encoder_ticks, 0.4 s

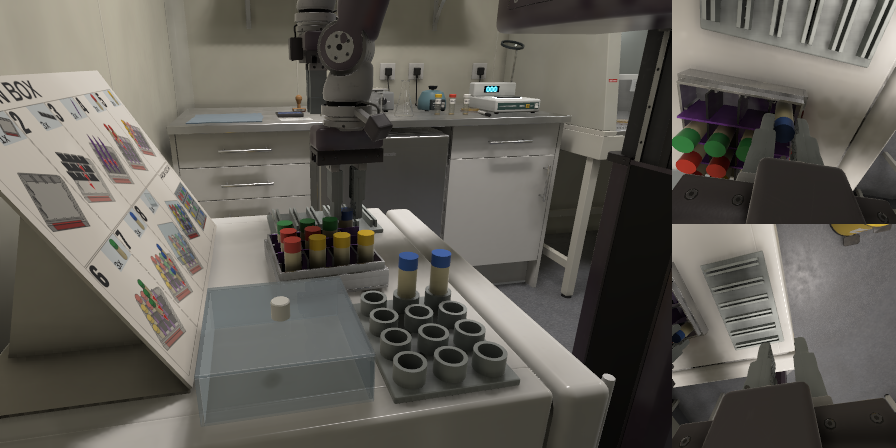R joints 3 36 33 89 0 22 -3, 450 -211 202, 0 0 -100, 1 -100 0, 22. L joints -27 65 27 68 -1 20 -58, 440 -7 71, 0 1 -100, -100 -6 0, 21. Torso joints 878. Base. Camera 577 602 276, -18 -92 -34, -98 20 0
2083,2456,2428,3057,2044,2296,2012,22,1736,2786,2361,2818,2038,2276,1385,21,878,0,0,2048

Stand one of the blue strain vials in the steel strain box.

2083,2456,2428,3057,2044,2296,2013,22,1736,2788,2360,2816,2038,2277,1385,31,878,0,0,2048
